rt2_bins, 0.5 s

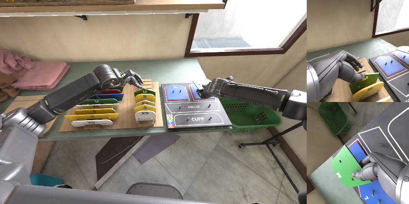R 658 -245 92, 94 19 -27, -20 -32 -93, 0, tips 14 35 105, 18 47 106, 3 43 104, -11 39 102, -24 40 92. L 572 104 164, 8 -59 -81, -99 -13 0, 14, tips 13 -26 104, 20 -52 105, 5 -52 106, -9 -34 56, -18 -33 50. Base. Head 4 51. Camera 130 6 581, 63 5 -78, 8 -100 0

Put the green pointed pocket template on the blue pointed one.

0 128 127 120 128 128 127 255 127 128 128 128 128 128 128 128 128 128 128 128 128 128 128 128 128 128 128 128 128 211 128 128 128 128 128 128 128 128 128 128 128 128 128 128 128 128 128 128 128 128
